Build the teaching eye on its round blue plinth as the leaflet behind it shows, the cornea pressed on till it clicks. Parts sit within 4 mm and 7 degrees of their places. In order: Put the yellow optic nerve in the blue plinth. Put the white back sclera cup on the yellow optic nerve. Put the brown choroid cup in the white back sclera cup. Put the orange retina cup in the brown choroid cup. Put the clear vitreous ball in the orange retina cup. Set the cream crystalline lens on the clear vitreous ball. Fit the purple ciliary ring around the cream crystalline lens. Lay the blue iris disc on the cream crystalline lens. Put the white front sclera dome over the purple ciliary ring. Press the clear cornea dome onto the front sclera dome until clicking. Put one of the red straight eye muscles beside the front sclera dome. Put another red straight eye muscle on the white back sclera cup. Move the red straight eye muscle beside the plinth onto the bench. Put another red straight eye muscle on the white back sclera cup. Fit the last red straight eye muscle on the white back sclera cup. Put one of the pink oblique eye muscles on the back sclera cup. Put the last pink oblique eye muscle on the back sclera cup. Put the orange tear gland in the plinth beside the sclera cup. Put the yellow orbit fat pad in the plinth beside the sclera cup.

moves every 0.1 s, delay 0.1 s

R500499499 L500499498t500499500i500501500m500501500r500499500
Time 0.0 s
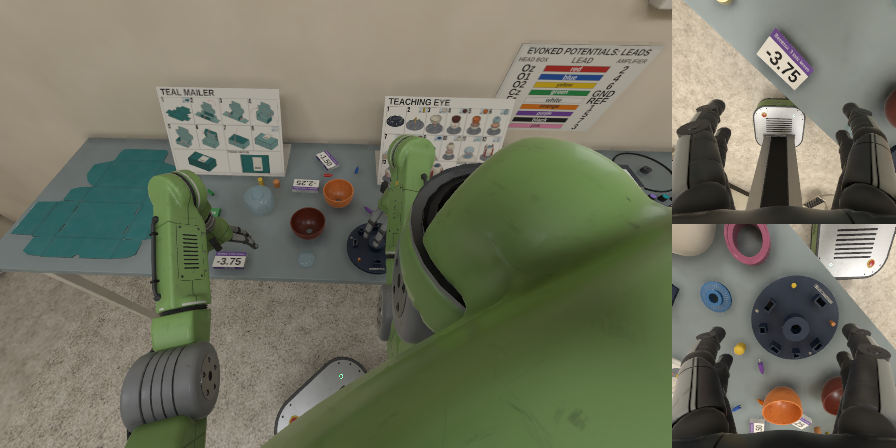C556 R531656354500600500424500435126t518426647i518574647m482574647r482426647e524619282 L421656329500600500576500565126t518574647i518426647m482426647r482574647e438608255 E460556

R498498503 L496499497t500494500i500506500m500506500r500494500
R495497510 L490498495t500488500i500512500m500512500r500488500
R489494521 L480497492t500488500i500512500m500512500r500488500
R484491532e499490532 L469496488t500495501i500506501m500506501r500494501e494500498
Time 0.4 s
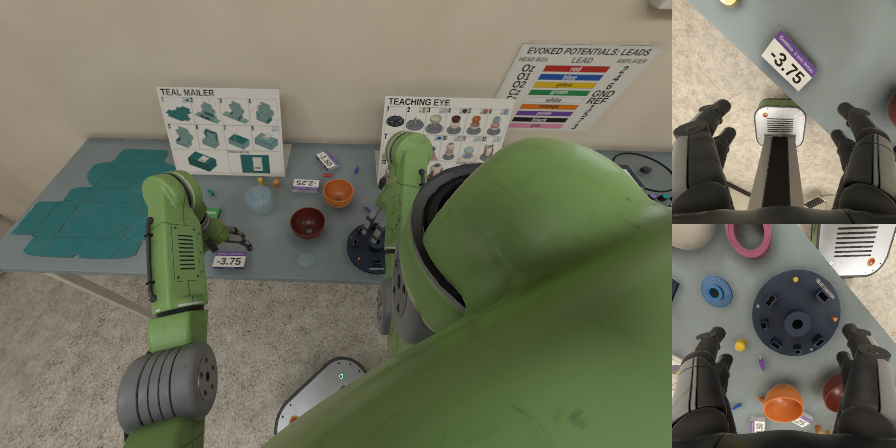C556 R529655360500600499424500435126t518426647i518574647m482574647r482426647e524618288 L417655327500600500576500565110t518563647i518437647m482437647r482563647e436608254 E460556

R479486539e497486538 L461495486t500485503i500524503m500524503r500476503
R475479540 L456495484t500502500i500502500m500502500r500498500
R473475537 L454495482t500502499
R473473532 L453494481t500505498i500495498m500495498r500505498
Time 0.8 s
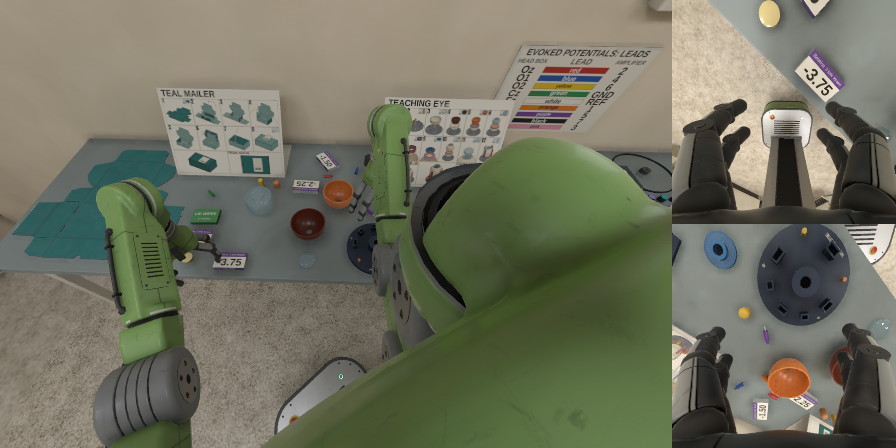C556 R519648377500600499424499435126t518426647i518574647m482574647r482426647e522611304 L399654320500600500576500565098t518560648i518446648m482446648r482554648e429607251 E460556

R478476524 L456493482t500487501i500518500m500518500r500482500
R485482515 L460494484t500499499i500497499m500497499r500503499
R492489507 L468495487
R497494502 L478497491
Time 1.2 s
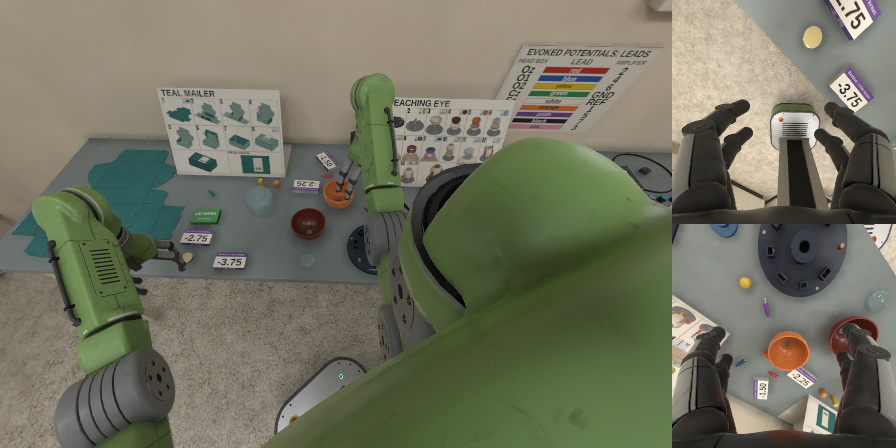C556 R512641385500600499424500435126t518426647i518574647m482574647r482426647e520605313 L382652314501600500576500565095t518557647i518446648m482446648r482554648e422604250 E460556

L489498494
R501499499501500500500 L496499497
hold
hold
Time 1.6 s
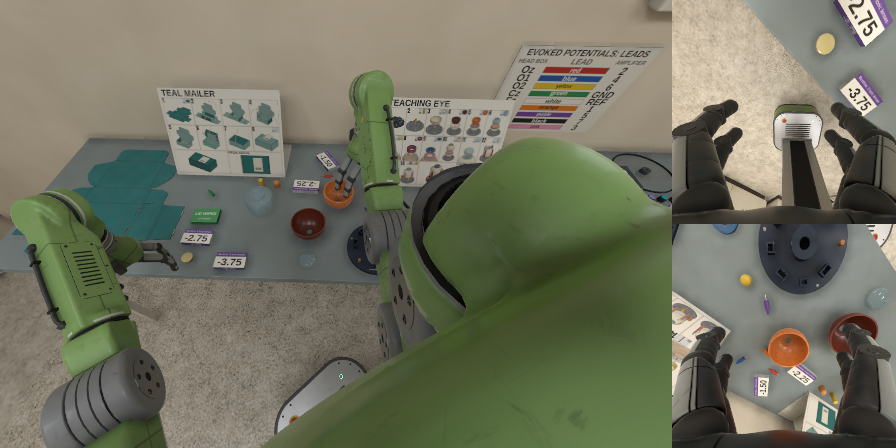C556 R512641385500600500424500435126t518426647i518574647m482574647r482426647e519605313 L378652313500600500576500565104t518560646i518440647m482440647r482560647e420604250 E460556

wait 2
L500499498
R500498497 L501498497
hold
R500499497
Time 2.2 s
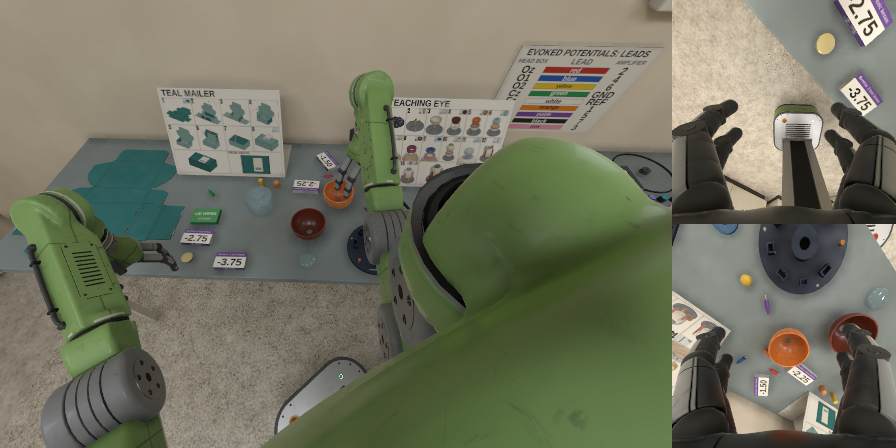C556 R512640385500600500424500435126t518426647i518574647m482574647r482426647e519605313 L378652313500600500576500565104t518560646i518440647m482440647r482560647e421604250 E460556

hold
hold
B500500499
B502499493
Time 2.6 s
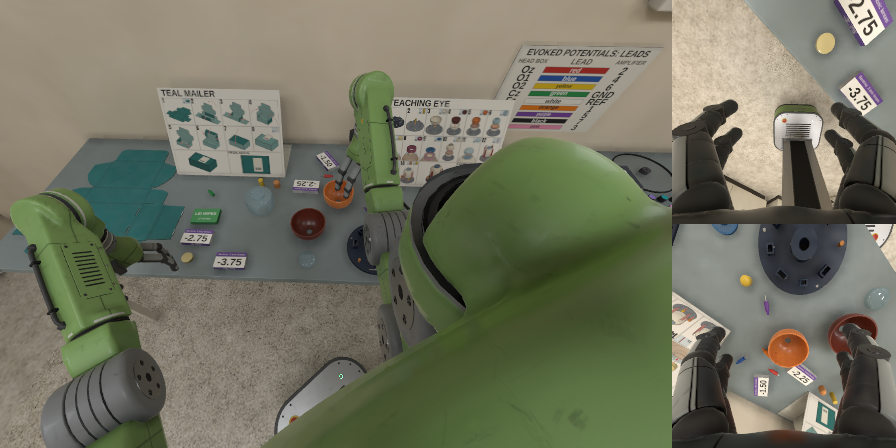C556 R512640385500600500424500435126t518426647i518574647m482574647r482426647e519605313 L378652313500600500576500565104t518560646i518440647m482440647r482560647e421604250 E460556

B505498483
B508498471
B510497459
B513495449
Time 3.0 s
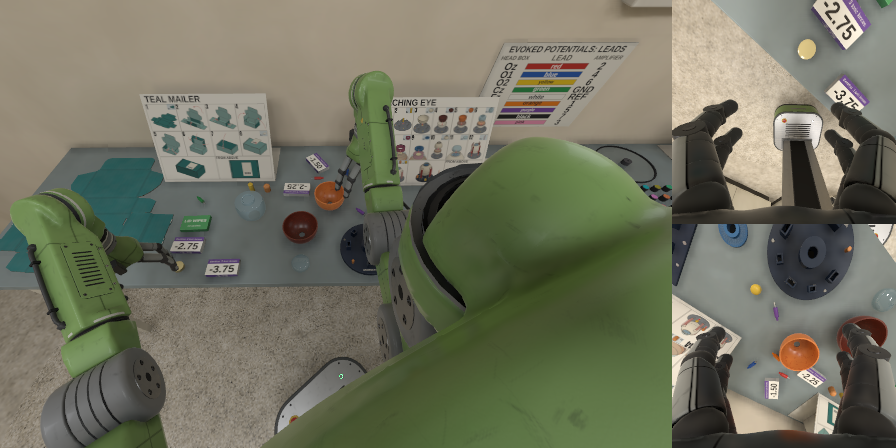C556 R512640385500600500424500435126t518426647i518574647m482574647r482426647e518605313 L378652313500600500576500565104t518560646i518440647m482440647r482560647e421604249 E460556

B516494441
B517494434
B518493428
B519492425
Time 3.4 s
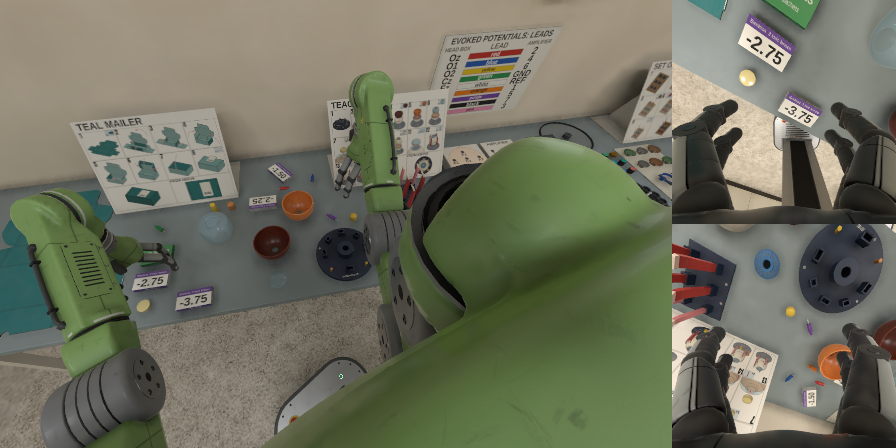C556 R512640385500600500424500435126t518426647i518574647m482574647r482426647e520605313 L379652313500600500576500565104t518560646i518440647m482440647r482560647e421604250 E460556

B520492423
B520492423
B519493425
B518493430
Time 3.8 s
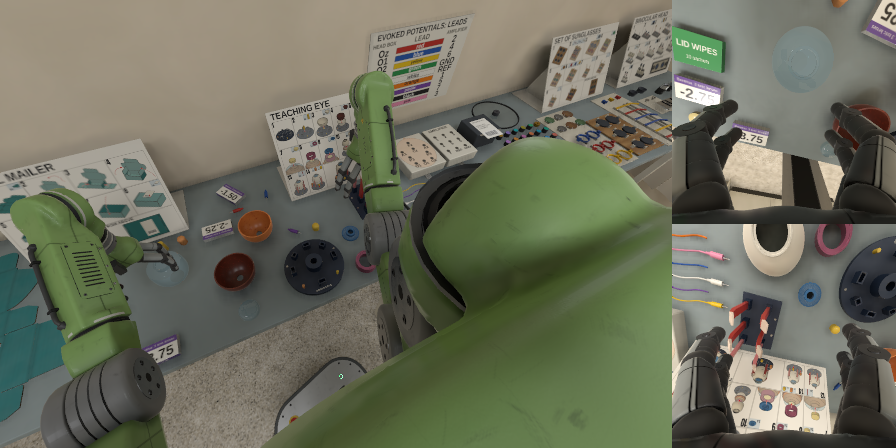C556 R512641385500600500424500435126t518426647i518574647m482574647r482426647e520605312 L379652313500600500576500565104t518560646i518440647m482440647r482560647e421604250 E460556

B517493435
B515494442
B512496451
B510497462
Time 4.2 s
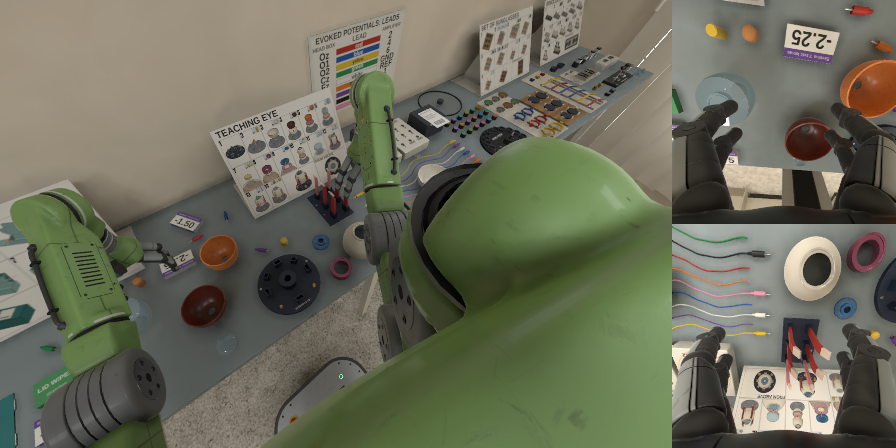C556 R512641384500600500424500435126t518426647i518574647m482574647r482426647e519605312 L379652313500600499576500565104t518560646i518440647m482440647r482560647e421604249 E460556

B507497473
B504498484
hold
hold
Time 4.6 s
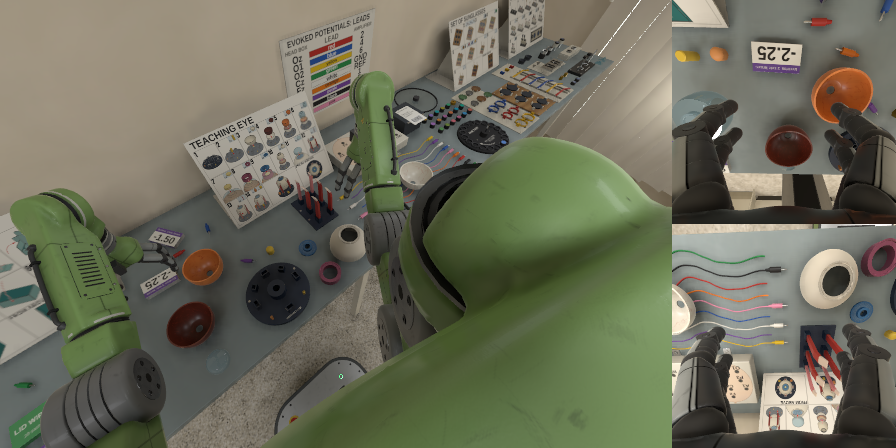C556 R512641384500600500424500435126t518426647i518574647m482574647r482426647e519605312 L378652313500600500576500565104t518560646i518440647m482440647r482560647e421604249 E460556

hold
hold
hold
hold
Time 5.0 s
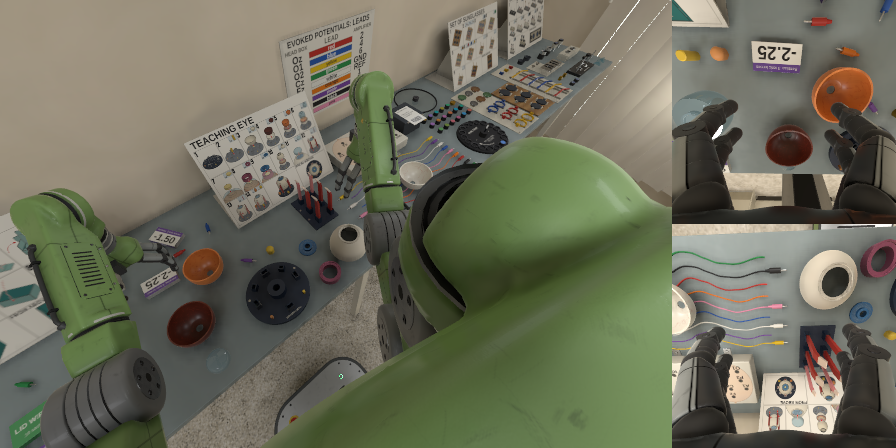C556 R512640385500600500424500435126t518426647i518574647m482574647r482426647e519605313 L378652313500600500576500565104t518560646i518440647m482440647r482560647e421604250 E460556

L500500499
hold
hold
E501500
E514498
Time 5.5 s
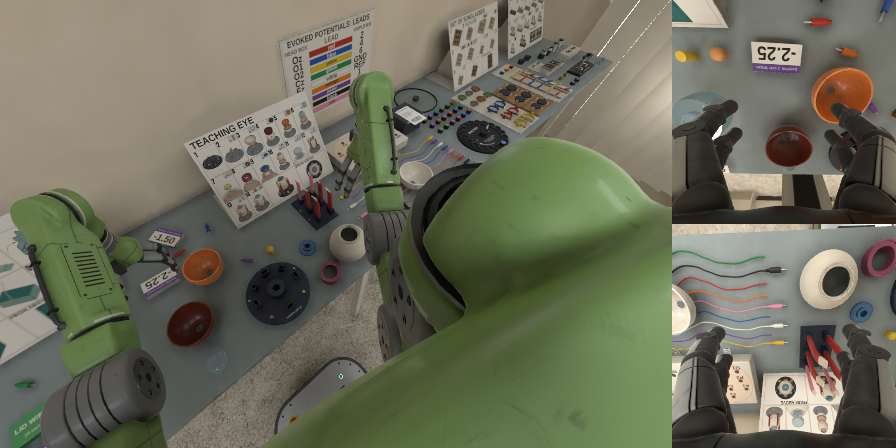C556 R512640385500600500424500435126t518426647i518574647m482574647r482426647e519605313 L378652313500600500576500565104t518560646i518440647m482440647r482560647e421604250 E460556

E541494
E575489
E603485
E616483
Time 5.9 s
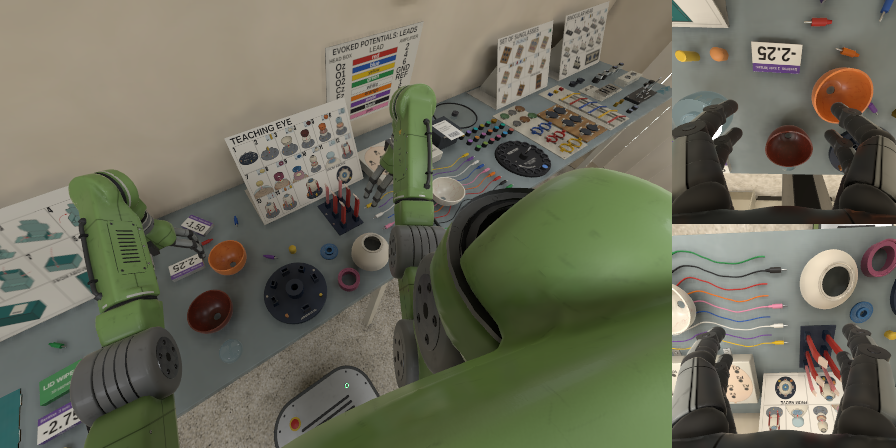C554 R550641374500600500410500457126t518426647i518574647m482574647r482426647e539606303 L403652339500600500590500543104t518560646i518440647m482440647r482560647e428605267 E475554

E611484
E588487
E554492
hold
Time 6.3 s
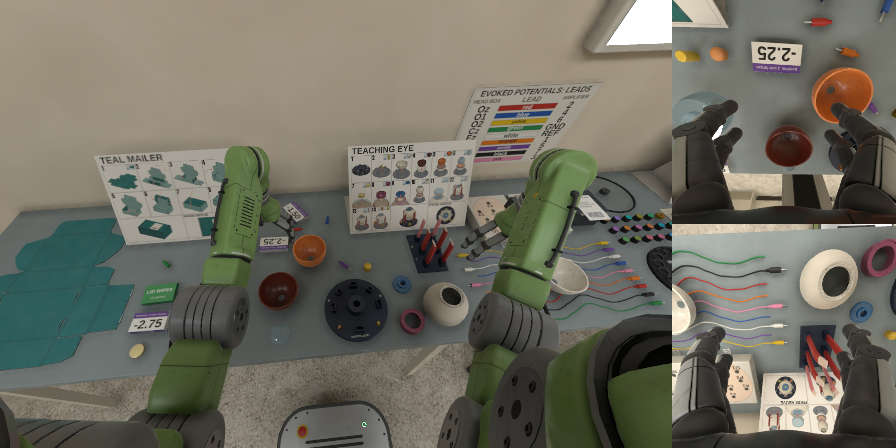C550 R602642339500600500400500497126t518426647i518574647m482574647r482426647e564607278 L453653366500600500600500503104t518560646i518440647m482440647r482560647e447606290 E498550

hold
hold
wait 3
R499498499 L499499499
R499493499e500494501 L499494499e500494502
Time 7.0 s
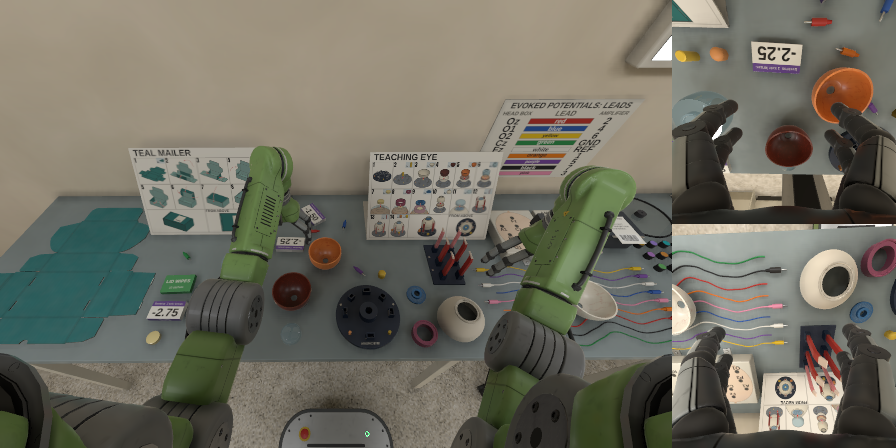C550 R606642335500600500400500500126t518426647i518574647m482574647r482426647e565607276 L458654367500600500600500500104t518560646i518440647m482440647r482560647e449606292 E500550

R499486499e500488501 L499487499e500487501
R499483498e500484501 L499482499e500483501
R499485498e500486501 L499485498e500485501
R499491499 L499491498
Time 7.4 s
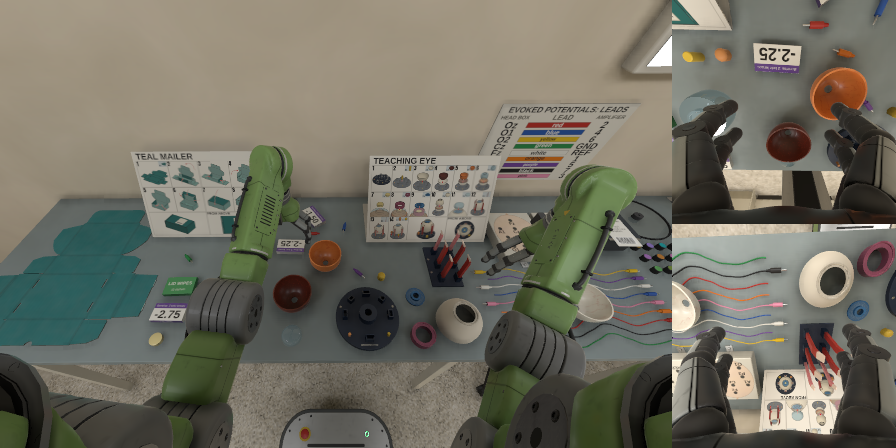C550 R606642335500600500400500500126t518426647i518574647m482574647r482426647e565606275 L458653367500600500600500500104t518560646i518440647m482440647r482560647e449605291 E500550

hold
hold
hold
hold
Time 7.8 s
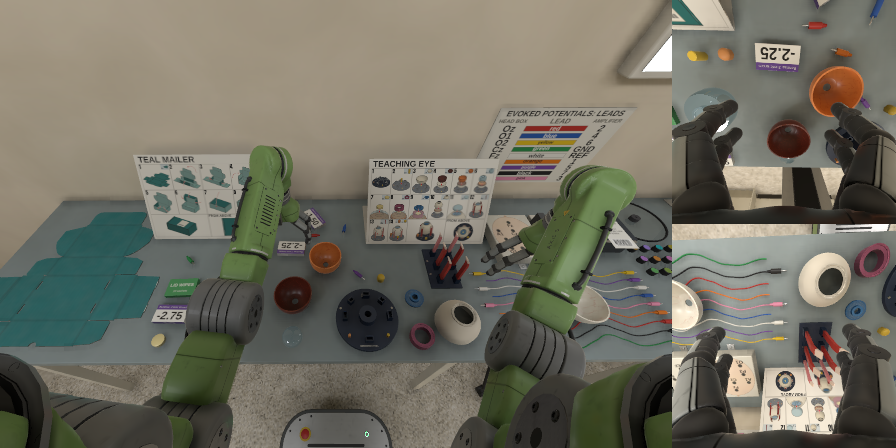C550 R606642336500600500400500500126t518426647i518574647m482574647r482426647e565607276 L458653367500600500600500500104t518560646i518440647m482440647r482560647e449606292 E500550

R499499498 L492501500t500497500i500502500m500502500r500498500
L485503502t500491500i500507500m500507500r500493500
L480505503t500487500i500512500m500512500r500488500
L477506504i500512500m500512500r500488500
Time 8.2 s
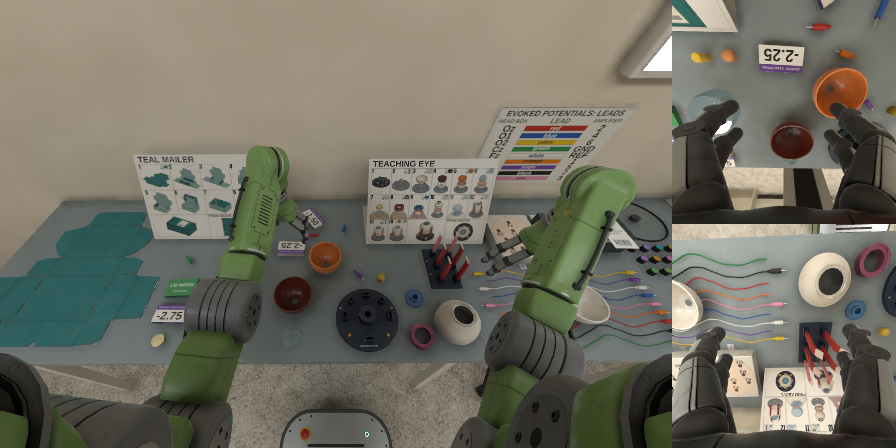C550 R606642336500600500400500500126t518426647i518574647m482574647r482426647e565607276 L454654368500600500600500500095t518555646i518444647m482444647r482556647e447606292 E500550

L476506505t500494500i500512500m500512500r500488500
L476506505t500497500i500512500m500512500r500488500
L476506505t500497500i500512500m500512500r500488500
L476506504t500494500i500512500m500512500r500488500
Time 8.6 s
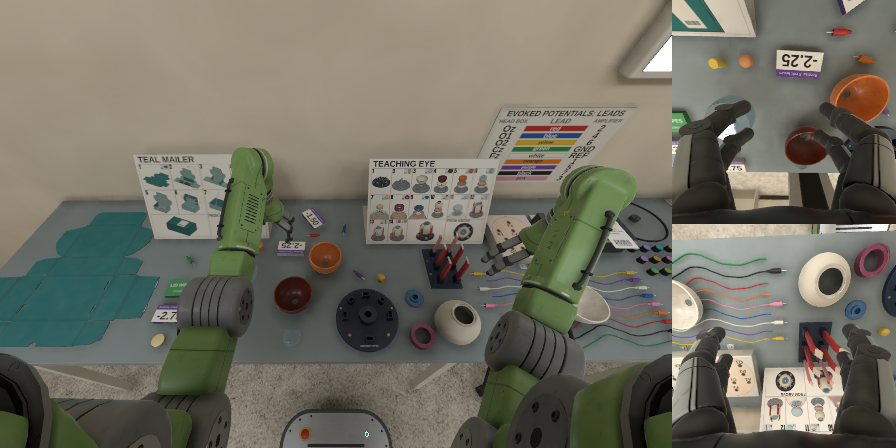C550 R606642335500600500400500500126t518426647i518574647m482574647r482426647e565607275 L444657370500600500600500500072t518546646i518458647m482458647r482542647e443606294 E500550

L476505504t500492500i500512500m500512500r500488500
L476506504t500490500i500510500m500510500r500490500
L476506505t500488500i500505500m500505500r500495500
L477507504t500488500i500504500m500504500r500496500
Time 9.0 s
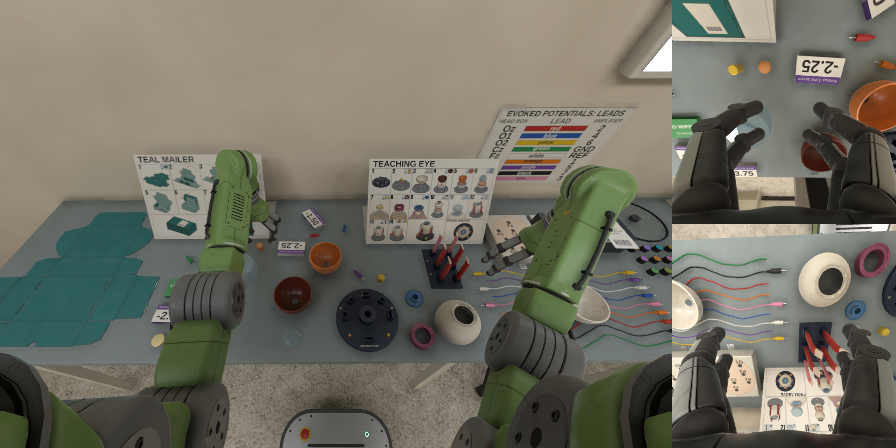C550 R606642335500600500400500500126t518426647i518574647m482574647r482426647e565607276 L434660373500600499600500500049t518537646i518471647m482471647r482529647e439606297 E500550

L477507504t500497500i500507499m500507499r500493499
L477507504t500487497i500523493m500523493r500477493
L476507505t500497500i500501500m500501500r500499500
L477508505t500490498i500509497m500509497r500491497
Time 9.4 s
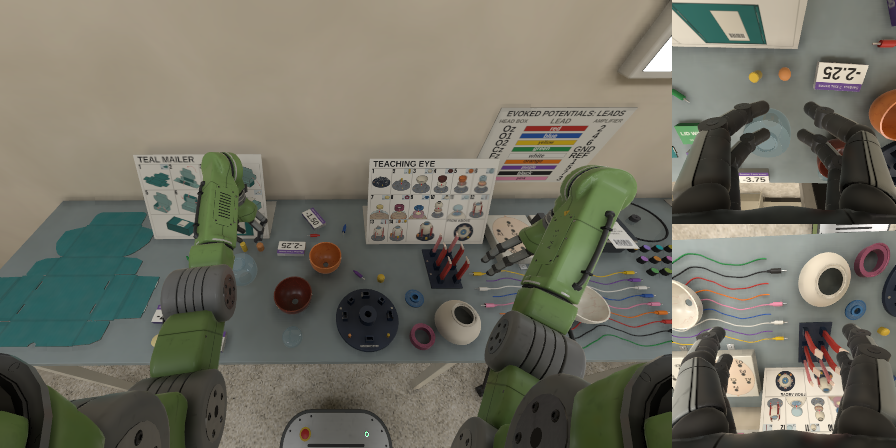C550 R606642335500600500400500500126t518426647i518574647m482574647r482426647e565607275 L424664375500600499600500500025t518525645i518484644m482484644r482516644e435606300 E500550

L478510504t500503501i500488503m500488503r500512503
L479512503t500503501
L482514503
L485516502
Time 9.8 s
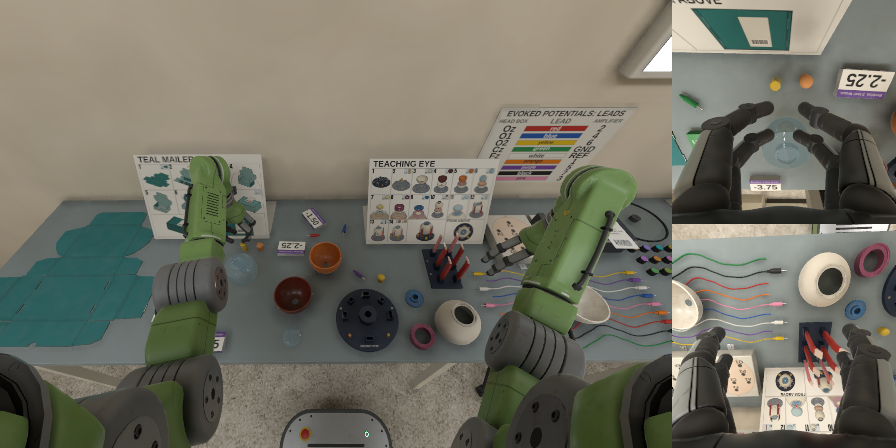C550 R606642335500600500400500500126t518426647i518574647m482574647r482426647e565607275 L414669378500600499600500500032t518525646i518477646m482477646r482523646e430606303 E500550

L491515501
L496512500
L498506499
L500502498
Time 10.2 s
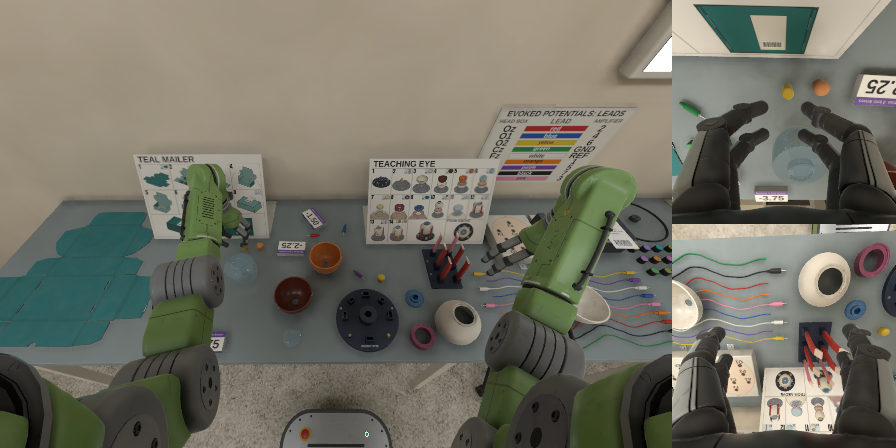C550 R606642335500600500400500500126t518426647i518574647m482574647r482426647e565607275 L411675378500600499600500500036t518526647i518474646m482474646r482526646e429608303 E500550

hold
L500500499
hold
hold
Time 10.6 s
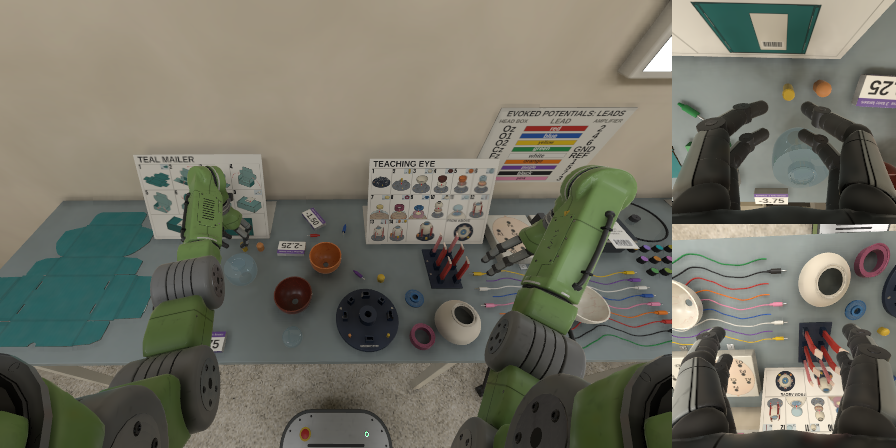C550 R606642335500600500400500500126t518426647i518574647m482574647r482426647e565607275 L411676379500600500600500500036t518526647i518474646m482474646r482526646e429608303 E500550

L502503499
L503509499
L504516500
L503521500501500500500t500497500i500502500m500502500r500498500
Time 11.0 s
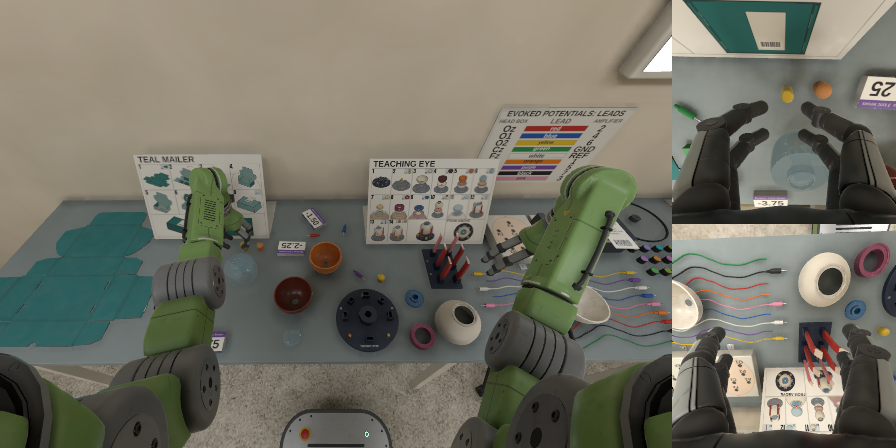C550 R606642335500600500400500500126t518426647i518574647m482574647r482426647e565607275 L412678379500600500600500500036t518526647i518474646m482474646r482526646e430609304 E500550

L501519499t500495500i500504500m500504500r500496500
L500515499
L500508499t500496500i500504500m500504500r500496500
L500504498t500499500i500501500m500501500r500499500
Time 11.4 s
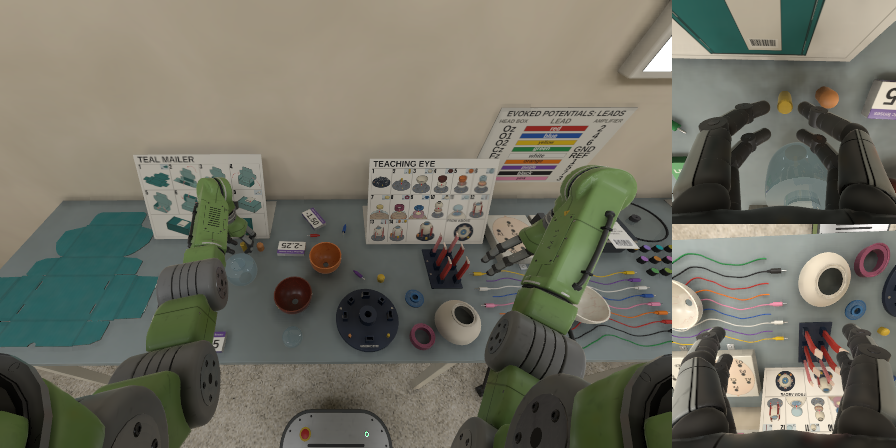C550 R606642335500600500400500500126t518426647i518574647m482574647r482426647e565607275 L412686379500600500600500500028t518521646i518478646m482478646r482522646e430611304 E500550

Lt500496499i500506499m500506499r500494499
Lt500499500i500501500m500501500r500499500
L500499499t500498500i500502500m500502500r500498500
Lt500495498i500507498m500507498r500494498
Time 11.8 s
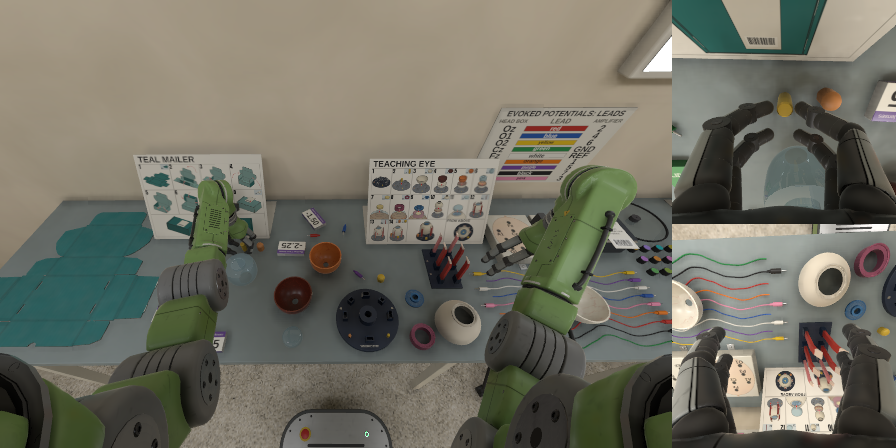C550 R606642335500600500400500500126t518426647i518574647m482574647r482426647e565607275 L412687379500600501600500500021t518519646i518481646m482481646r482519646e430612304 E500550

Lt500496501i500503501m500503501r500497501
Li500503501m500503501r500497501
Lt500503501i500497501m500502501r500498501
Lm500504500r500496500
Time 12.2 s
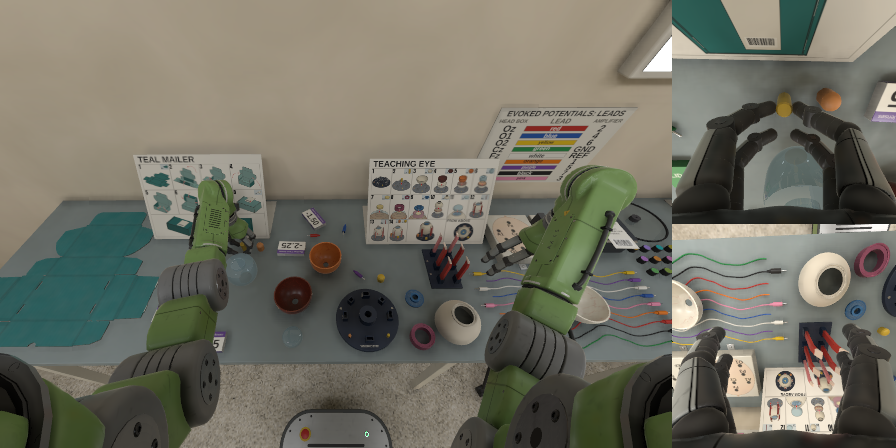C550 R606642335500600500400500500126t518426647i518574647m482574647r482426647e565607275 L412687379500600501600500500016t518516647i518483647m482484647r482516647e430612304 E500550

Lm500505500r500495500
Lm500505500r500496500
Lm500505500r500496500
Lm500505500r500495500
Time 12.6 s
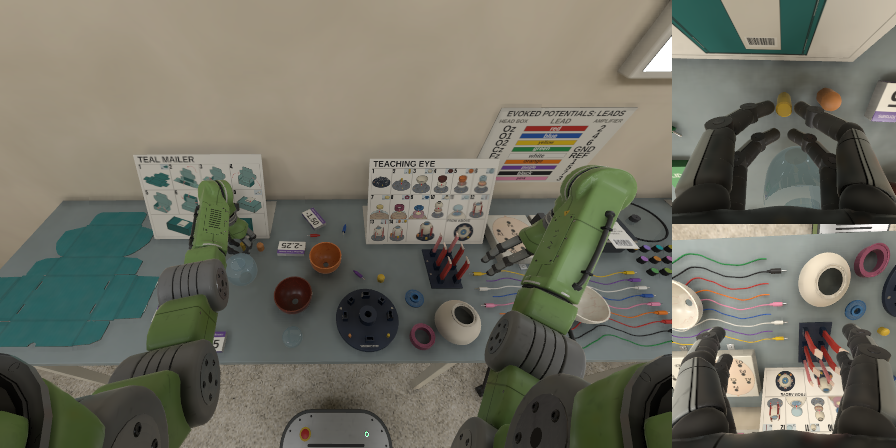C550 R606642335500600500400500500126t518426647i518574647m482574647r482426647e565607275 L412687379500600501600500500021t518519647i518481646m482489647r482511646e430612304 E500550

Lm500505500r500495500
Lm500505500r500495500
Lt500498500i500502500m500502499r500498499
Lt500494499i500508498m500507497r500493497
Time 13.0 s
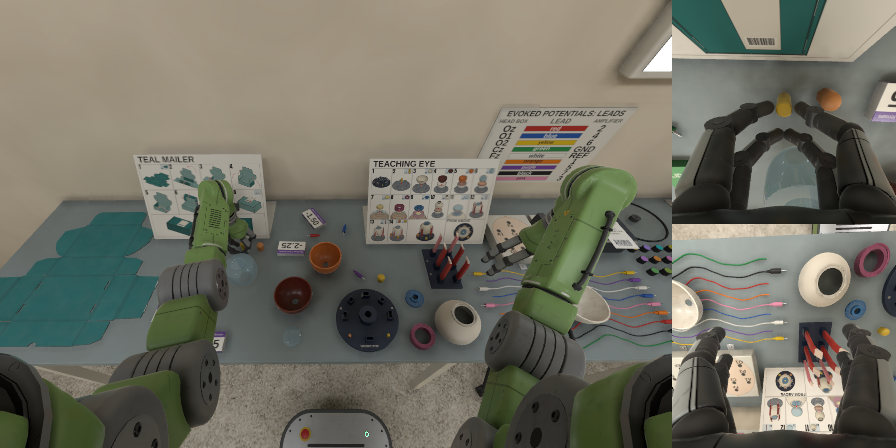C550 R606642335500600500400500500126t518426647i518574647m482574647r482426647e565607275 L412687379500600501600500500021t518519646i518481646m482494647r482507647e430612304 E500550

Lt500495500i500504500m500502499r500497499
Lt500496500i500504500m500502500r500497500
Lt500499500i500502500m500503499r500497499
Lt500496498i500508497m500509496r500492496
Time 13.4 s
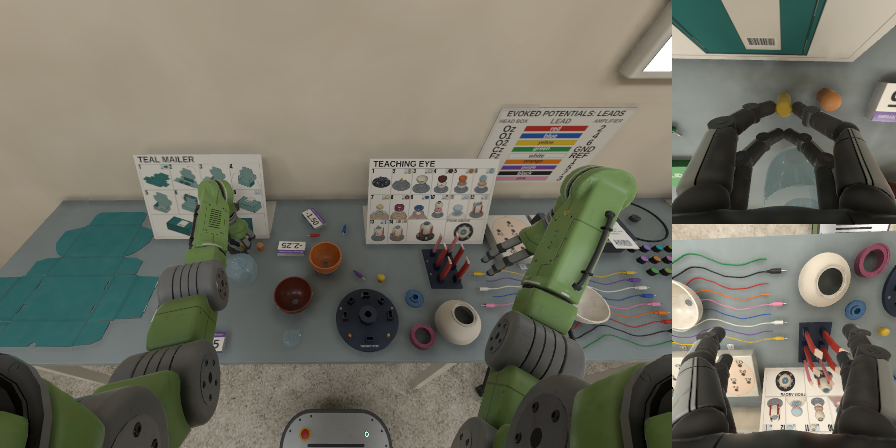C550 R606642335500600500400500500126t518426647i518574647m482574647r482426647e565607275 L412687379500600501600500500015t518515647i518484647m482493647r482507647e430612304 E500550

Lt500493496i500513494m500514493r500487493
Lt500492496
Lt500491497m500514494r500486494
Li500511496
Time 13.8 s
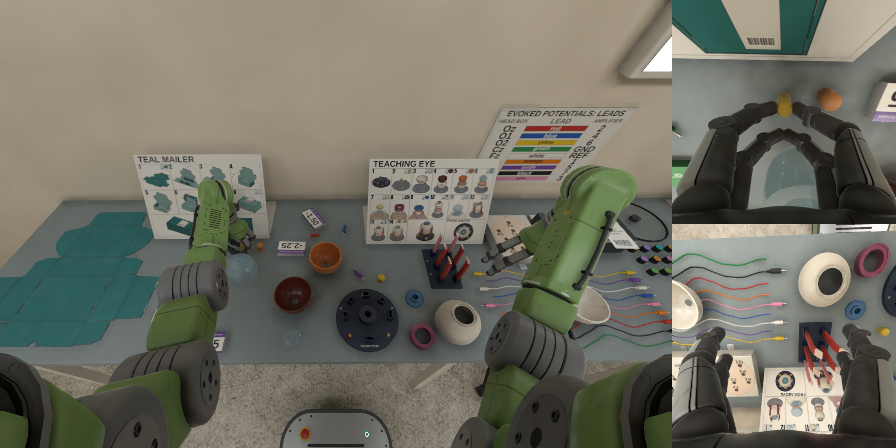C550 R606642335500600500400500500126t518426647i518574647m482574647r482426647e565607275 L412687379500600501600500500013t518515646i518486645m482495646r482506646e430612304 E500550

hold
Lm500514493
L500498499
L500492499
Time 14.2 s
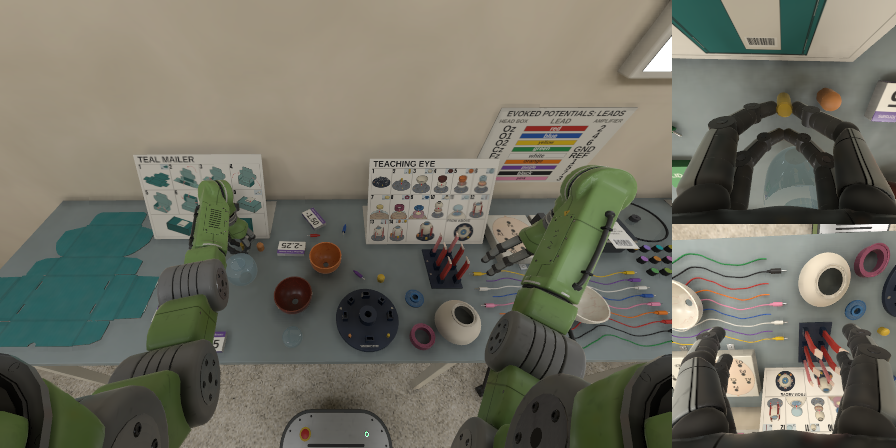C550 R606642335500600500400500500126t518426647i518574647m482574647r482426647e565607275 L412687379500600501600500500013t518514646i518485646m482495647r482506647e430612304 E500550

L501484499
L506474499
L513466499
L522463493
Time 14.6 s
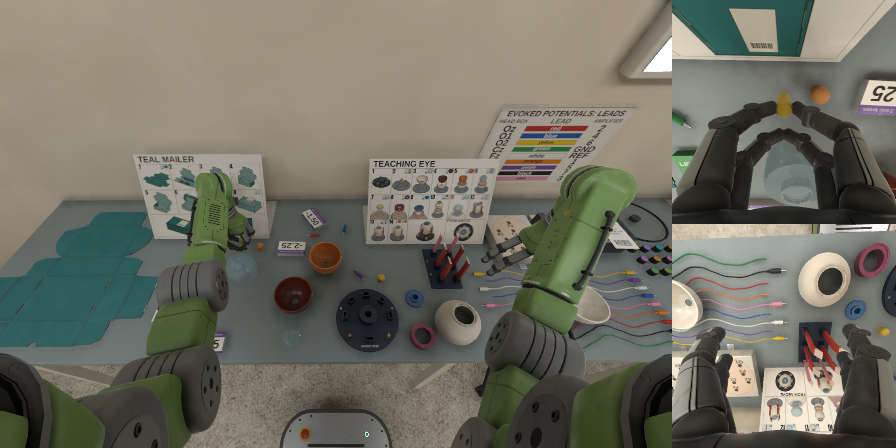C550 R606642335500600500400500500126t518426647i518574647m482574647r482426647e565607275 L415677379500600501600500500013t518514646i518485646m482495647r482506647e431609303 E500550

L529465485
L534471477
L536477472
L537484469
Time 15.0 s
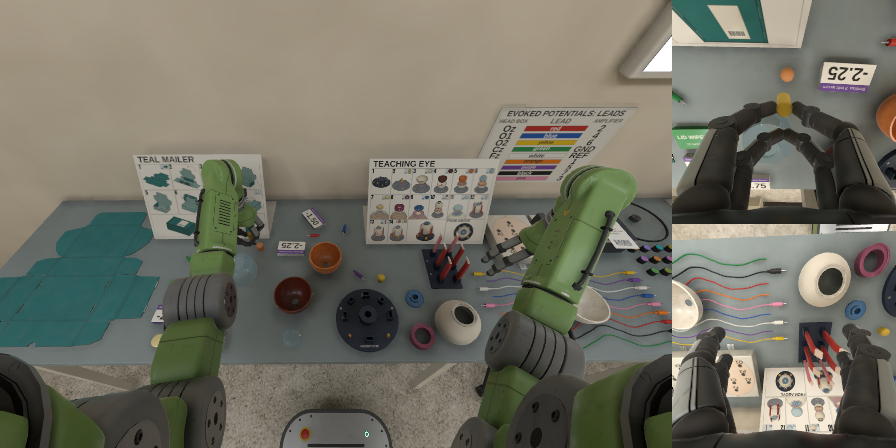C550 R606642335500600500400500500126t518426647i518574647m482574647r482426647e565607275 L427665372499600502600501500013t518514646i518485646m482495647r482506647e436610296 E500550

L538489467
L538493466
L538495466
L535497468
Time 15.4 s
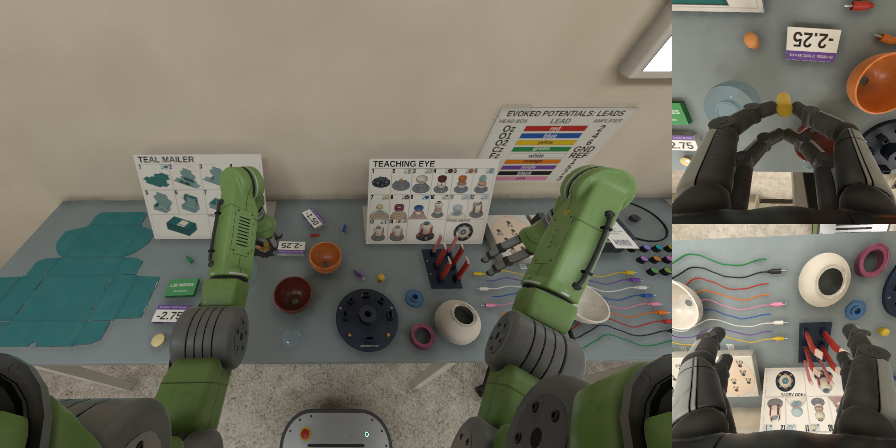C550 R606642336500600500400500500126t518426647i518574647m482574647r482426647e565607276 L446660357499600502600501500013t518514646i518485646m482495647r482506647e445613280 E500550

L531498472
L523499479
L515499486
L507500492
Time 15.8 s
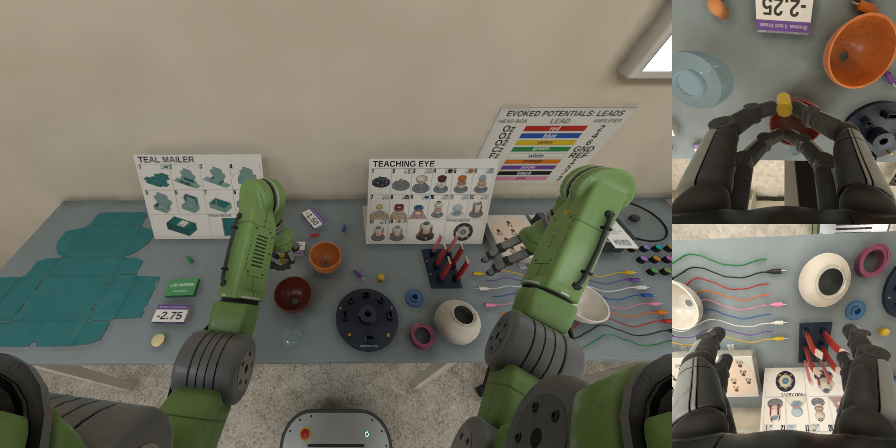C550 R606642336500600500400500500126t518426647i518574647m482574647r482426647e565607276 L456660348499600501600501500013t518514646i518485646m482495647r482506647e447615273 E500550

L501500497499500499500
hold
hold
B500499500
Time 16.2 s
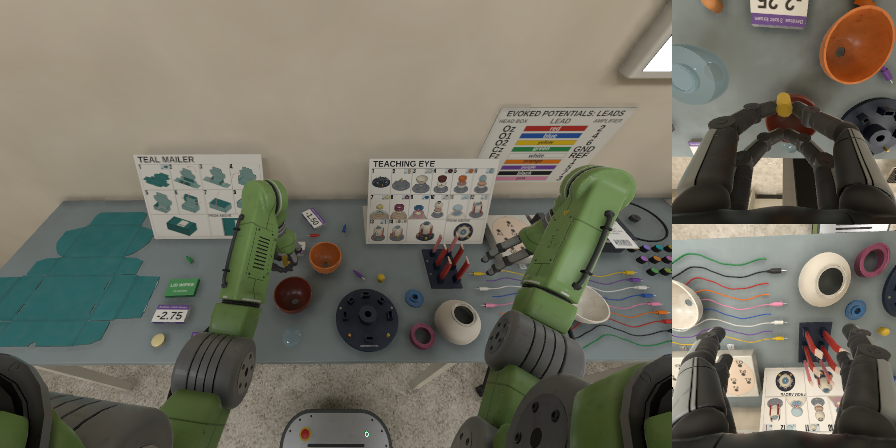C550 R606642336500600500400500500126t518426647i518574647m482574647r482426647e565607276 L457660347500600500600500500013t518514646i518485646m482495647r482506647e448614272 E500550

B497493500
B492481500
B487468500
B483458500
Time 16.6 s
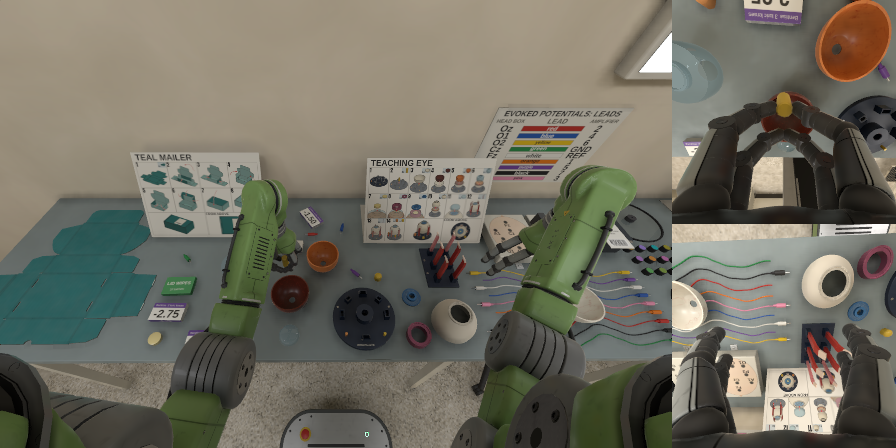C550 R607641335501600500400501500126t518426647i518574647m482574647r482426647e567607275 L458660347501600500600499500013t518514646i518485646m482495647r482506647e449614272 E500550

L508497496 B481452500
B480449500
B481452500
B483459500
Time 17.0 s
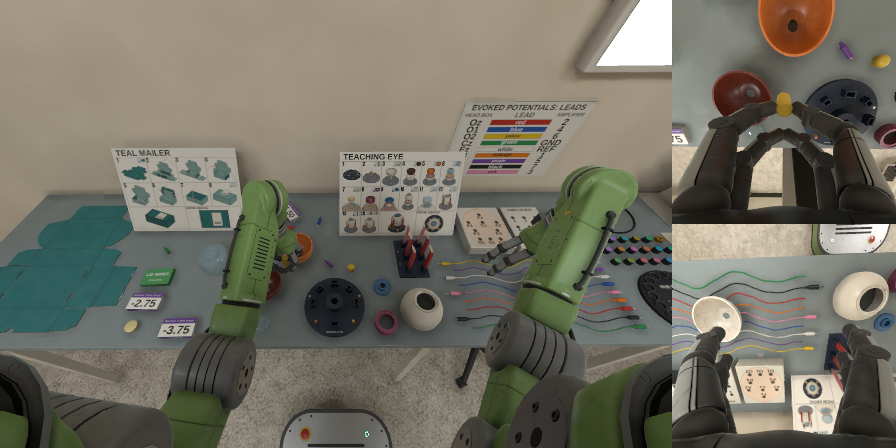C550 R605642336500600500400500500126t518426647i518574647m482574647r482426647e563607277 L456659348500600500600500500013t518514646i518485646m482495647r482506647e445615273 E500550

B487469500
B492481500
hold
hold
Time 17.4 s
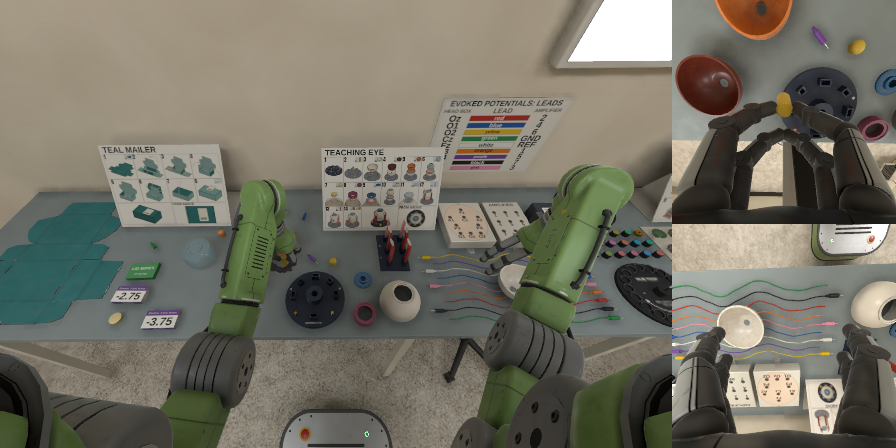C550 R604642336500600500400500500126t518426647i518574647m482574647r482426647e563607277 L455660348500600500600500500013t518514646i518485646m482495647r482506647e445615273 E500550

hold
hold
hold
hold
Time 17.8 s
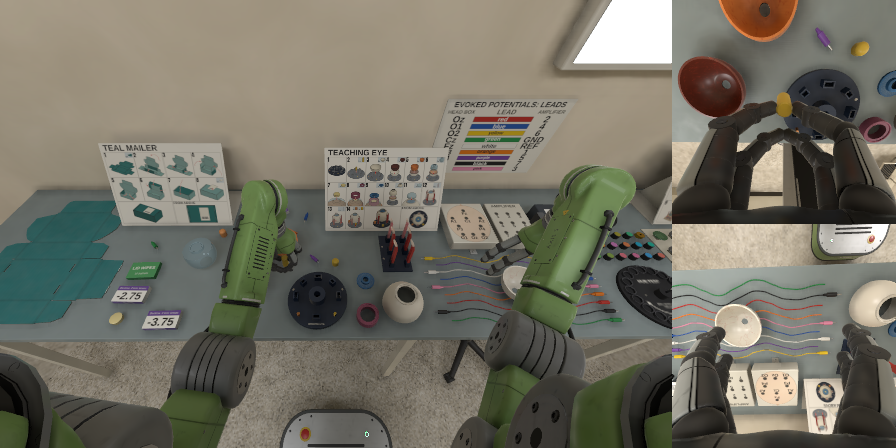C550 R606642335500600500400500500126t518426647i518574647m482574647r482426647e566607275 L457660347500600500600500500013t518514646i518485646m482495647r482506647e448614272 E500550

hold
hold
hold
L503502496
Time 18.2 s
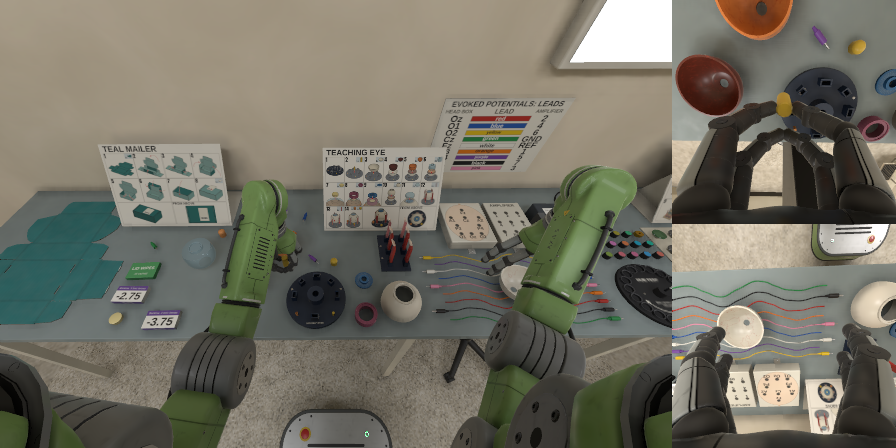C550 R606642336500600500400500500126t518426647i518574647m482574647r482426647e565607276 L457660348500600500600500500013t518514646i518485646m482495647r482506647e447614273 E500550

L510504491
R500499498 L519507485
L526511480
L530514477
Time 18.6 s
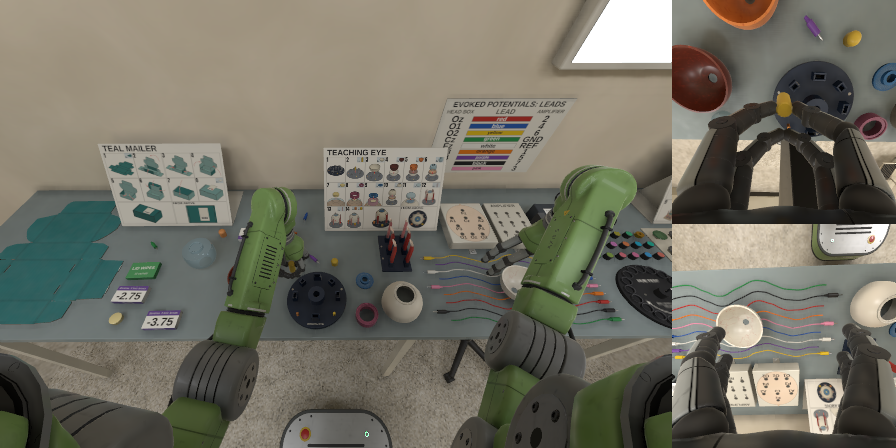C550 R606642335500600500400500500126t518426647i518574647m482574647r482426647e565607276 L465663342500600500600500500013t518514646i518485646m482495647r482506647e449617268 E500550

L530517477
L523519482
L515518488
L508514493
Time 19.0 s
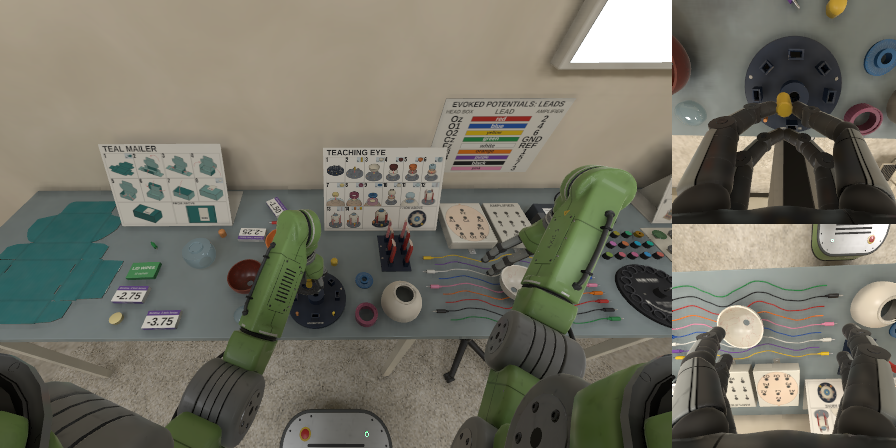C550 R606642336500600500400500500126t518426647i518574647m482574647r482426647e565607276 L475671335500600500600500500013t518514646i518485646m482495647r482506647e450622263 E500550

L503511496
L500507498
hold
hold
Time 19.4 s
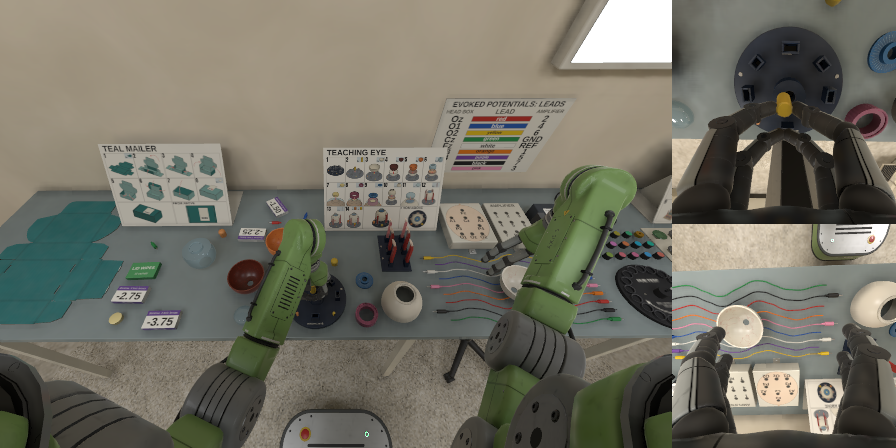C550 R606642336500600500400500500126t518426647i518574647m482574647r482426647e565607276 L476674334500600500600500500013t518514646i518485646m482495647r482506647e451624262 E500550

hold
L502503498500500498500
L505507497500500497500
L503507498500500498500
L501507499
